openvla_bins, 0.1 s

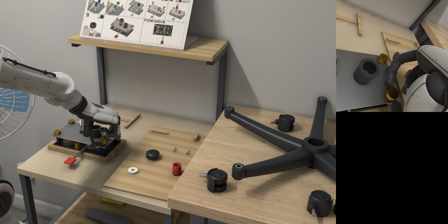R -225 114 1427, 2 89 46, 84 -27 48, 9, tips 9 44 155, 40 86 157, 9 63 103, -14 59 91, -31 57 82. Base. Camera 785, 1 -90 -44

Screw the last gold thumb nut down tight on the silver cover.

128 128 128 128 128 128 0 130 131 127 126 125 126 128 128 128 128 128 128 128 128 128 128 128 128
